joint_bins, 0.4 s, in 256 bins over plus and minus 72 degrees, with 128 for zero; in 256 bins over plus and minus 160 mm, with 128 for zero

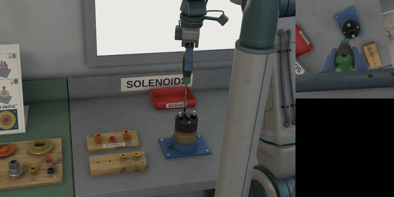R joints -21 13 -6 92 1 75 115, 513 125 283, 0 0 -100, -98 19 0, 31. Torso joints 496. Base. Camera -546 326 730, 88 -7 -47, -6 -100 3

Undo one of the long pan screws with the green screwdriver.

131 128 131 129 127 127 105 50 128 128 128 128
